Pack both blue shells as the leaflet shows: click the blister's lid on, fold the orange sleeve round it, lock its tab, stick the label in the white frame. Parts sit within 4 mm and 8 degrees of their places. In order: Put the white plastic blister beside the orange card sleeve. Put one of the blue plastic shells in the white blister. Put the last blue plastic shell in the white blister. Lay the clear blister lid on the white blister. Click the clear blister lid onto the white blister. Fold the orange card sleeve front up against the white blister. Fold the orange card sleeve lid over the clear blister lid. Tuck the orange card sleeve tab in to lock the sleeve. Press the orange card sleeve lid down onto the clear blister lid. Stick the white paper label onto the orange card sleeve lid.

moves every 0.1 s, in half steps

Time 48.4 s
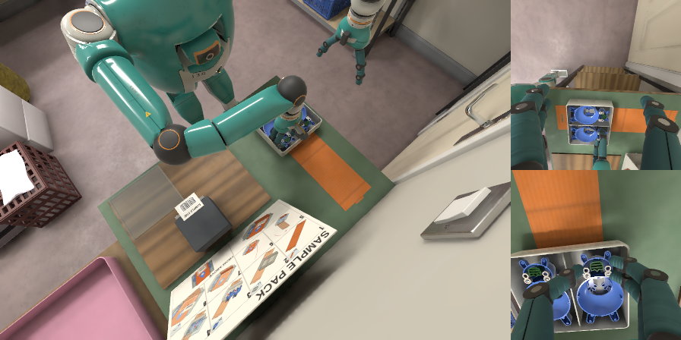C572 R522680334503600497419501441036t500474645i512527647m488526646e454621303 L562648378500600500564500423126t500575645i512426647m488426647e573595451

Rt500503500i500497500m500498500
Rt500499500i500501500m500501500
Rt500498500i500502500m500502500
Rt500497500i500503500m500503500
hold
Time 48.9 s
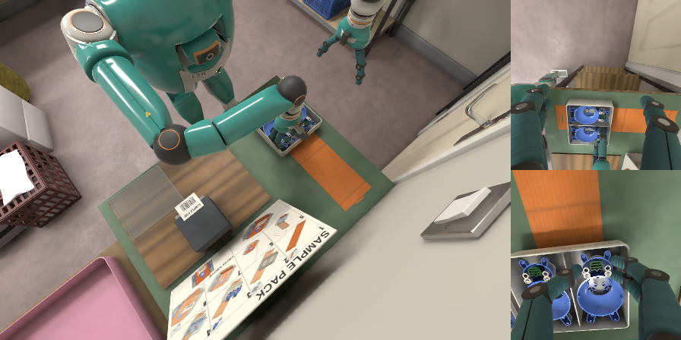C572 R522680334503600497419501441040t500471646i512529647m488528647e454621303 L562648378500600500564500423126t500575645i512426647m488426647e573595451

hold
Ri500502500
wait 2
R500496500
R500482500
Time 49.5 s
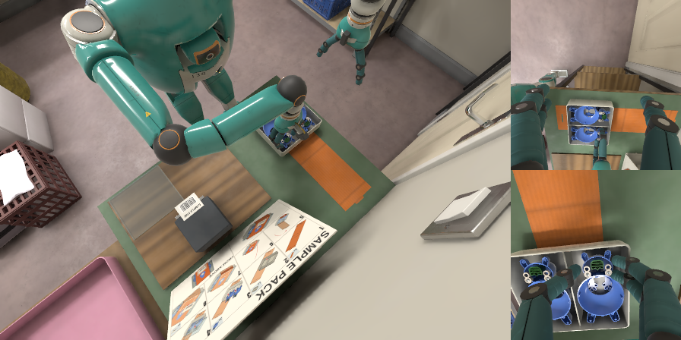C572 R522680334503600497419501441043t500470646i512531647m488529647e454621303 L562648378500600500564500423126t500575645i512426647m488426647e573595451

R500468500i500500499
R500466500i500499500
R500472500t500499500i500499500
R500482500m500501500
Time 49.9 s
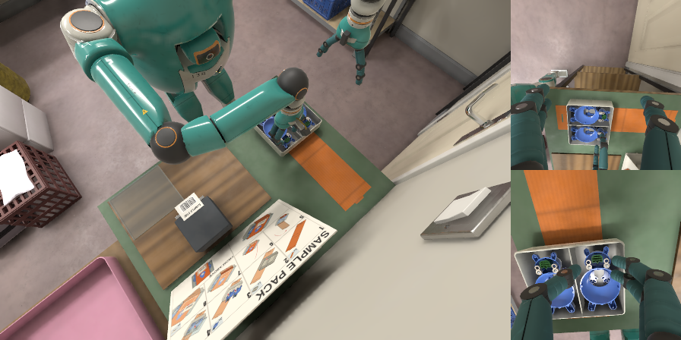C572 R522673334503600497419501441043t500470646i512531647m488529647e454617302 L562648378500600500564500423126t500575645i512426647m488426647e573595451

hold
hold
hold
R482486490502508502500t500492500i500508500m500508500
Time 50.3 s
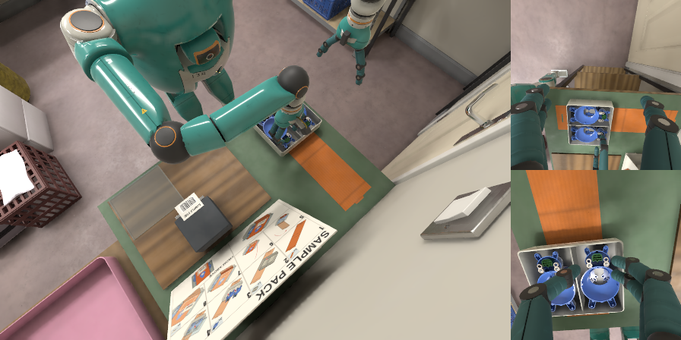C572 R522672334503600497419501441044t500469646i512530647m488530647e454617302 L562648378500600500564500423126t500575645i512426647m488426647e573595451

R457470480503518503500t500483500i500516500m500517500
R433456470503528503500t500476500i500524500m500524500
R412452462505536503500t500474500i500527500m500527500
R399458455505540503500t500472499i500526499m500523500
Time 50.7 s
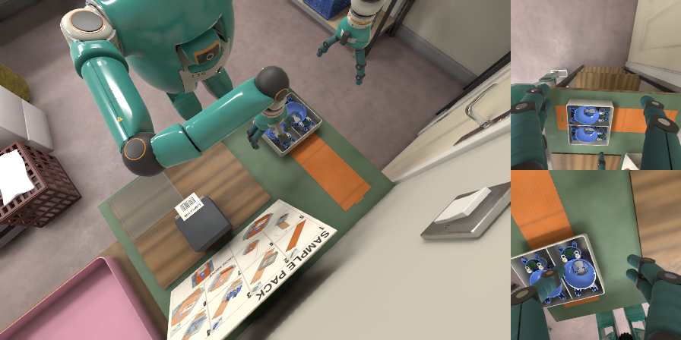C572 R509664328501600499409501458090t500446646i512553647m488553647e443614294 L562648378500600500564500423126t500575645i512426647m488426647e573595451

R392472453503540503500t500476497i500527496m500524497
R388486452502540502500t500474490i500527490m500527490
R386496450500542502500t500476486i500526486m500528486
R386500450500542502500
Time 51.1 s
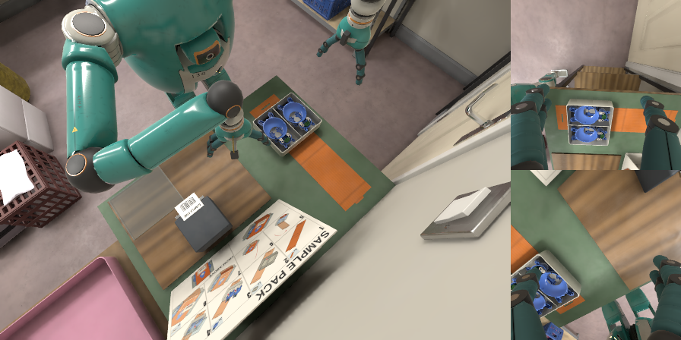C572 R482660316501600499400501492126t500410636i512589637m488589637e418612285 L562648378500600500564500423126t500575645i512426647m488426647e573595451

R386502452502540502500t500490493
R388500452502540502500t500496497
R388500450502540500500i500501499
R388500450500540500500e364454531
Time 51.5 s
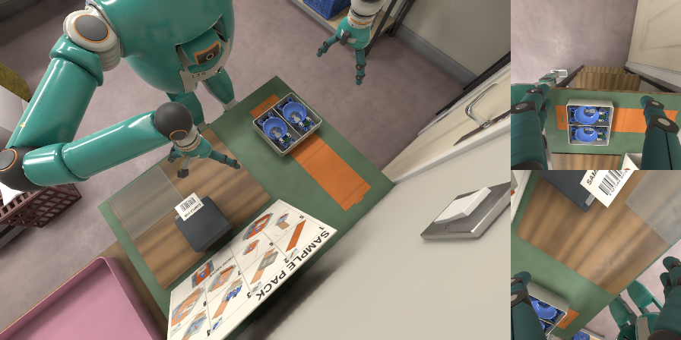C572 R457660305501600500402501522126t500404631i512594633m488595633e388607285 L562648378500600500564500423126t500575645i512426647m488426647e573595451

R388500452500540502500e373444543
R386500450500540502500e376436558
R388502452502540500500e388432571
R388502450500540500500e406422579
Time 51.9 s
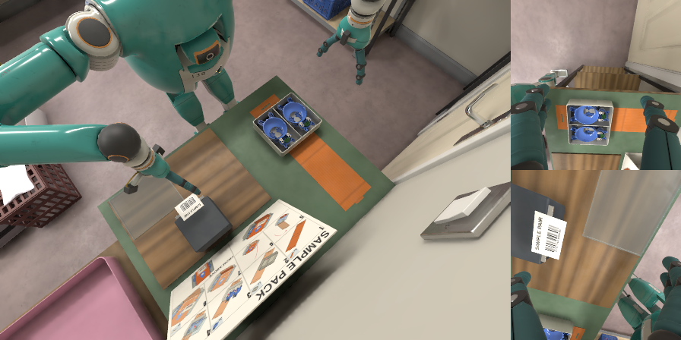C572 R433660294501600500414500550126t500404631i512594634m488595633e361593298 L562648378500600500564500423126t500575645i512426647m488426647e573595451

R390514453500540502500
R401530455500538500500
R415548460500536500500
R437548471500528502500
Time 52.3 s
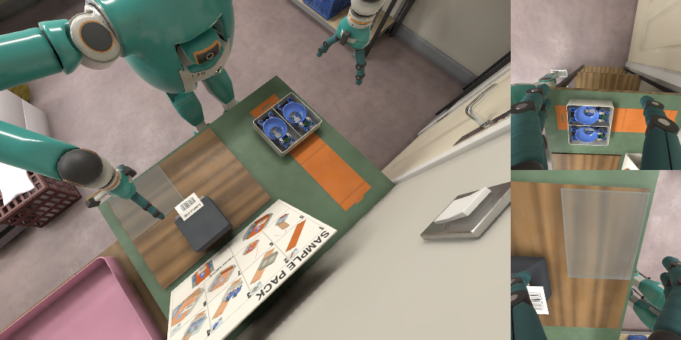C572 R412668285500600500431500572126t500404631i512594634m488595633e349580311 L562648378500600500564500423126t500575645i512426647m488426647e573595451

R461534483500520502500
R483518492
R495506497
hold
hold
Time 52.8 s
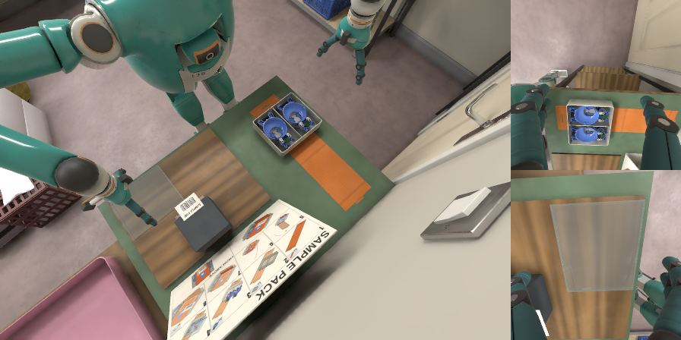C572 R409671283500600500435500576126t500404631i512594634m488595633e349579313 L562648378500600500564500423126t500575645i512426647m488426647e573595451

R495526503500502500500
R491552504
R493560503
R496554501
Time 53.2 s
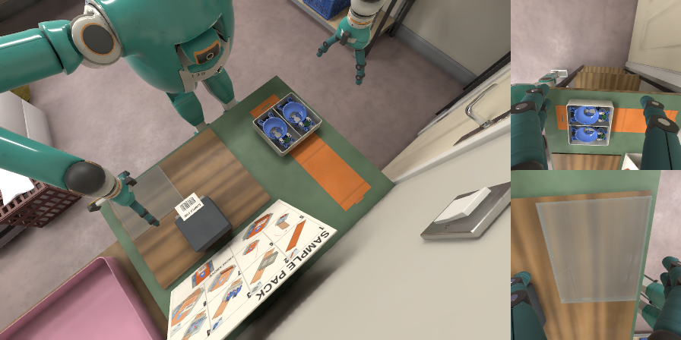C572 R407680284500600500436500577126t500404631i512594634m488595633e350582310 L562648378500600500564500423126t500575645i512426647m488426647e573595451

R498548502
R500540500
R500524500
hold
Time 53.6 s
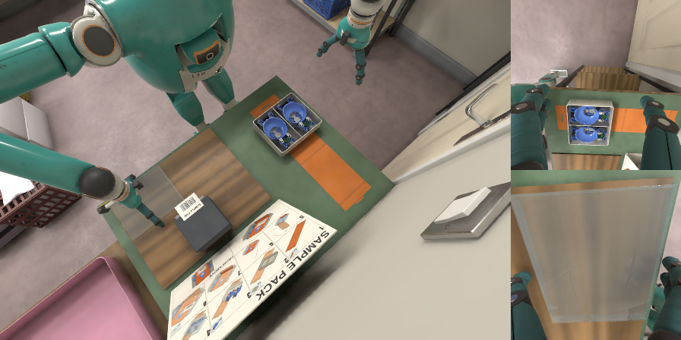C572 R407688284500600500436499577126t500404631i512594634m488595633e351587307 L562648378500600500564500423126t500575645i512426647m488426647e573595451

hold
hold
Rt500506505i500494504m500495503
hold
Rt500506505
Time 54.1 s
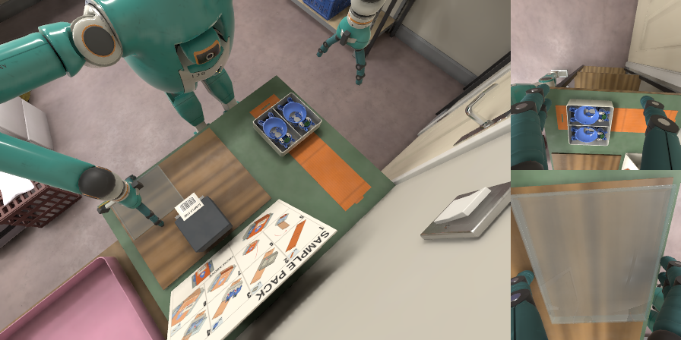C572 R407688284500600500436500577126t500408634i512590636m488592635e351587307 L562648378500600500564500423126t500575645i512426647m488426647e573595451

Rt500506505i500495504m500496503
Rt500502501i500501500m500494504
Ri500500499
Rt500507504i500496502m500498501
Rt500513507i500492504m500495502
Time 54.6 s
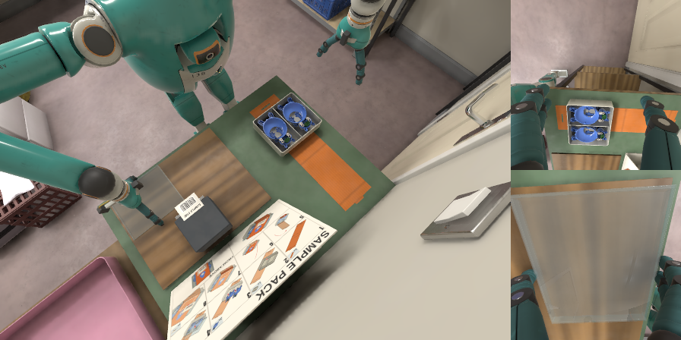C572 R407688284500600500436500577126t500411637i512589637m488589637e351587307 L562648378500600500564500423126t500575645i512426647m488426647e573595451

Rt500518509i500488506m500491504
Rt500519509i500487507m500488506
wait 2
R500502500500500500500
Ri500487506
R500488502
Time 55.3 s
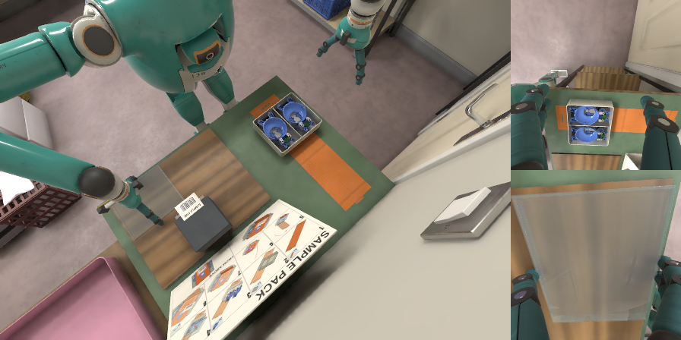C572 R407688284500600500436500577126t500413638i512588638m488588637e351586307 L562648378500600500564500423126t500575645i512426647m488426647e573595451

R498460502
R500432500
R503412503
R522414513
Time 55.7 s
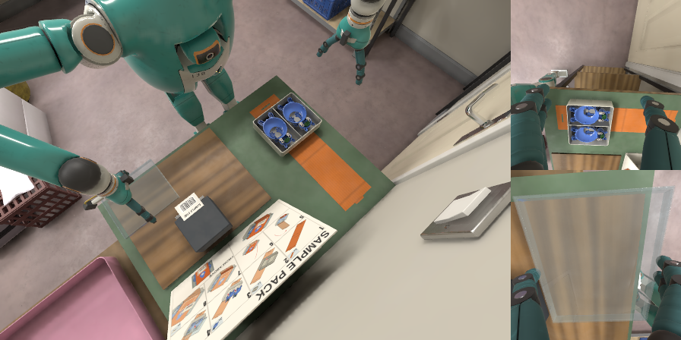C572 R408672284500600499436500577126t500413638i512588638m488588637e349579313 L562648378500600500564500423126t500575645i512426647m488426647e573595451

R553432528
R583458543
R602484556
R610498560e562584418
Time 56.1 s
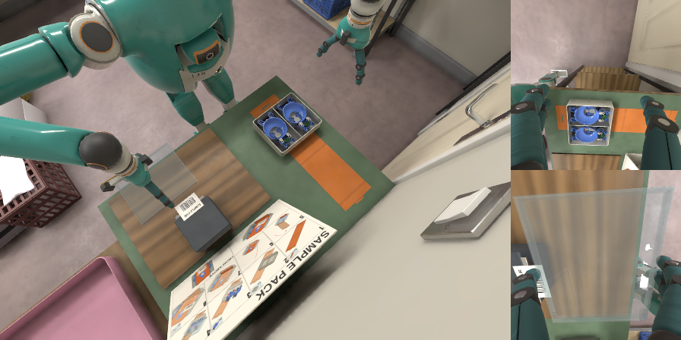C572 R423665293500600500436500577126t500413638i512588638m488588637e353586306 L562648378500600500564500423126t500575645i512426647m488426647e573595451

R613500560
R613498560
R613500562
R615500563t500516507m500487506e639566445
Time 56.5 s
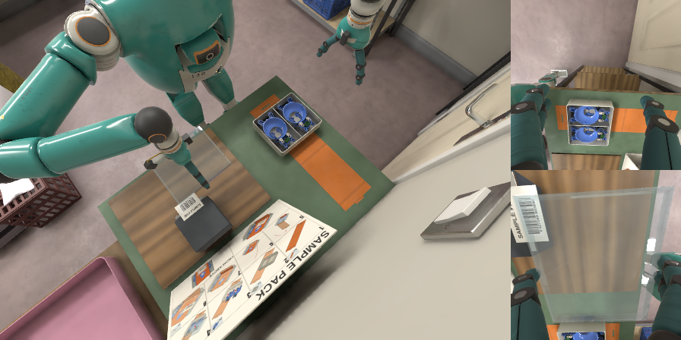C572 R451665308500600499436500577126t500413638i512588638m488588637e376604289 L562648377500600501564500423126t500575645i512426647m488426647e573595451

R615502565e650552464
R613500564e648540480
R615500563e648530497
R611502562
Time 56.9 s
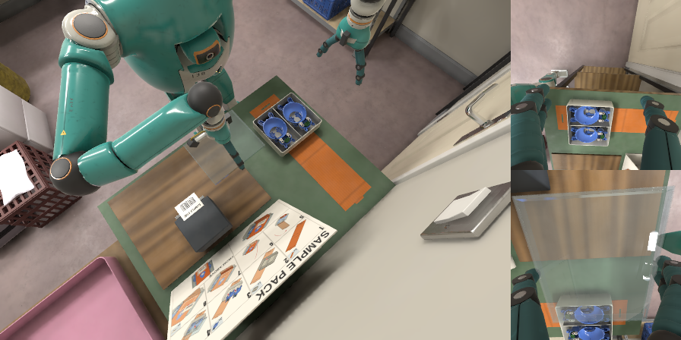C572 R473665321499600500436500577126t500413638i512588638m488588638e409614284 L562648378500600501564501423126t500575645i512426647m488426647e573595451

R613498562
R613500564
R615500563
R610504560
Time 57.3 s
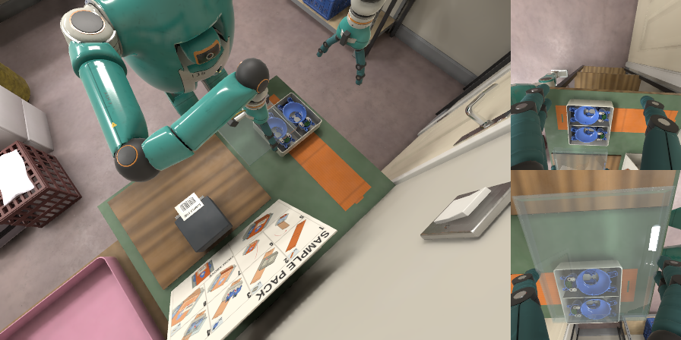C572 R501665336499600499436500577126t500413638i512588638m488588638e438616292 L562648378500600501564500423126t500575645i512426647m488426647e573595451

R606512559
R593524552
R580534545500498498500
R562540533
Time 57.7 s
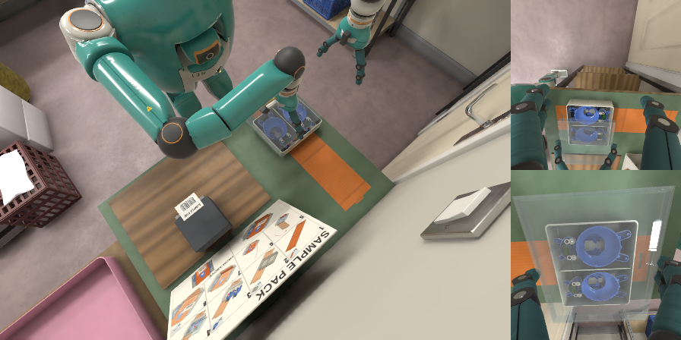C572 R520671347499600499436500577126t500413638i512588638m488588638e457618305 L562648378500600501564500423126t500575645i512426647m488426647e573595451

R546536523
R528526514
R511512507
R502504500
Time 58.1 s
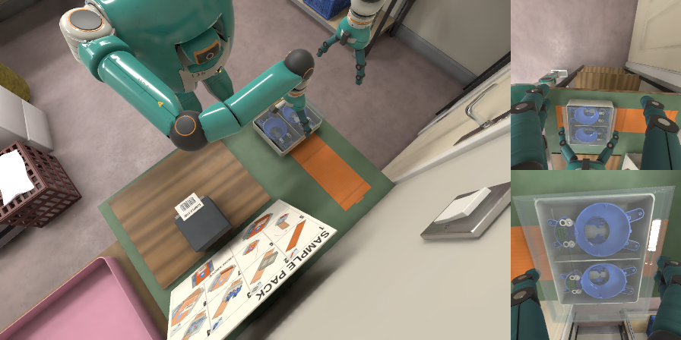C572 R525675350500600499436500577126t500413638i512588638m488588638e462620310 L562648378500600500564500423126t500575645i512426647m488426647e573595451

hold
hold
R498508498501502504500
R499516496502502509500
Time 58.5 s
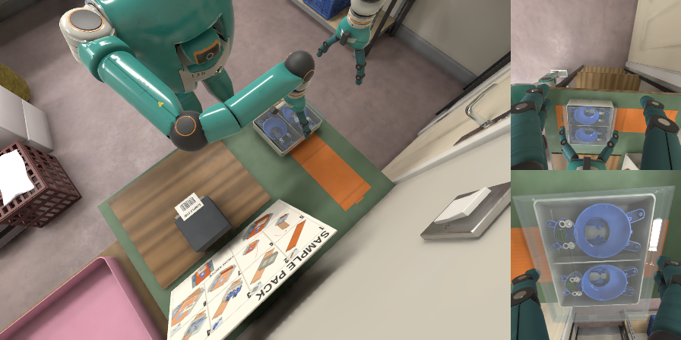C572 R524676349498600500436499577126t500413638i512588638m488588638e462621311 L562648378500600500564500423126t500575645i512426647m488426647e573595451

R498516498502502509500
R497512497501500506500
R492506498
R492502500
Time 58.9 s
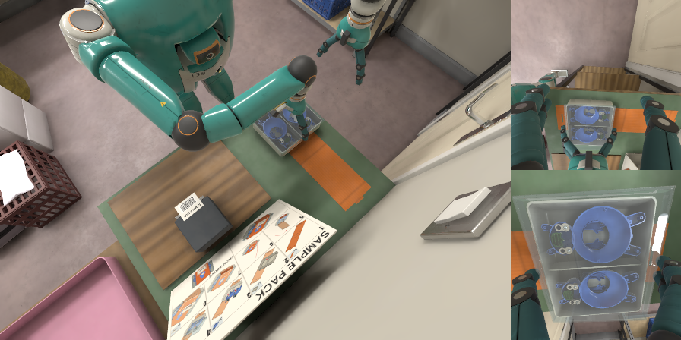C572 R523679349494600501436496577126t500413638i512588638m488588638e463622312 L562648378500600500564500423126t500575645i512426647m488426647e573595451

R494502501498502498500
R496506501499502494500
R498508500498500491500
R498508500498500491500
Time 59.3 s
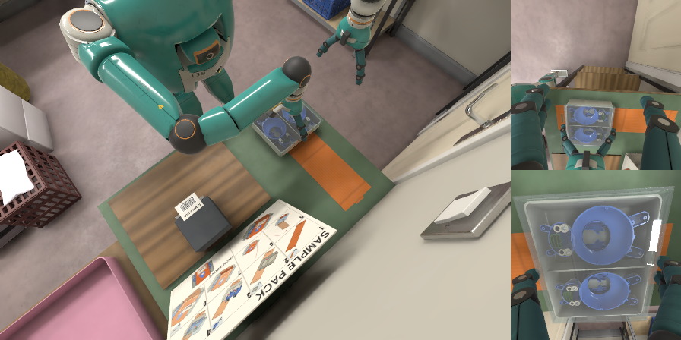C572 R523680349498600500437499578126t500413638i512588638m488588638e461623310 L562648378500600500564500423126t500575645i512426647m488426647e573595451

R502508500
R504506501
R504504501
hold
hold
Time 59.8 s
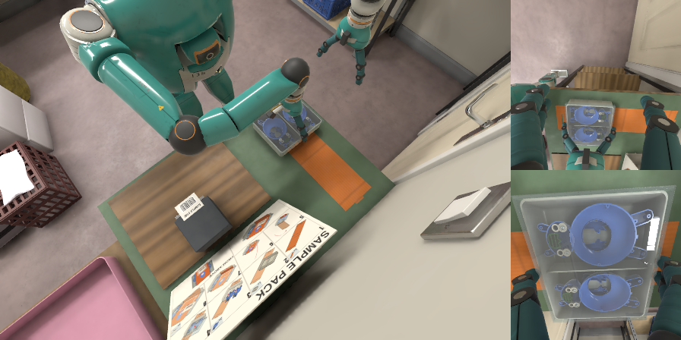C572 R523681349500600499437501578126t500413638i512588638m488588638e460624310 L562648378500600500564500423126t500575645i512426647m488426647e573595451

Rt500511506i500490505m500490505 L497510497500524500500t500496500i500504500m500504500
R502498500t500504502i500497502m500497502 L493518496500548500500t500488500i500512500m500512500
Rt500499499i500501499m500501499 L489522495500558500500t500488500i500512500m500512500
R500498500t500498498i500502498m500502498 L489524495500560500500t500490500i500511500m500511500
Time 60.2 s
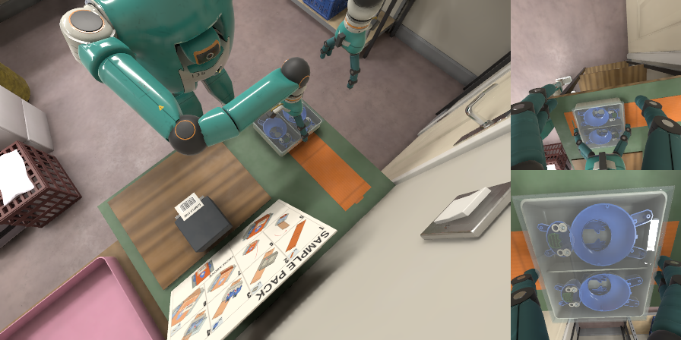C572 R523681349500600499437501578126t500412637i512589638m488588637e461623310 L561650377500600500545500411116t500567646i512434647m488434647e574596450

Rt500497497i500503497m500503497 L487524495500562500500t500493500i500510500m500510500
R500496500t500496497i500504497m500505497 L487522495498562500500t500494500i500504500m500504500
R500476502t500493494i500507496m500508496 L488524497498562500500t500495500i500504500m500504500
R497454505i500505497m500505497 L488524497500562500500t500502500i500503500m500503500
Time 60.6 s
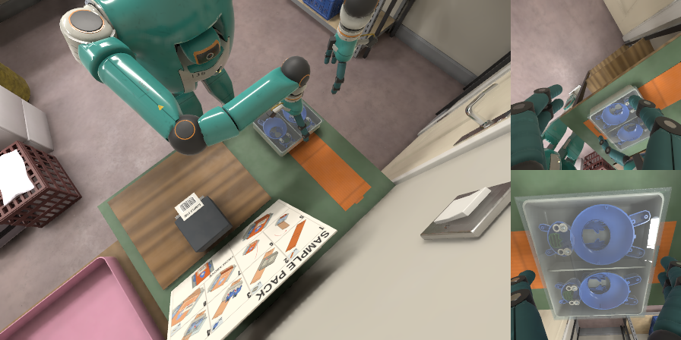C572 R523679349500600499437501578126t500407633i512593634m488594633e461622310 L558656376500600500494500400096t500557646i512444647m488444647e574599449

R483448521497500497500t500496497m500502499 L489524495500562498500t500489501i500513500m500513500
R464458541495500495500 L489524495500562498500t500498500i500502500m500502500
R449472562491500494500 L488524497500562500500t500494500i500504500m500504500
R442486575491500494500 L488524497500560500500t500502499i500495500m500495500
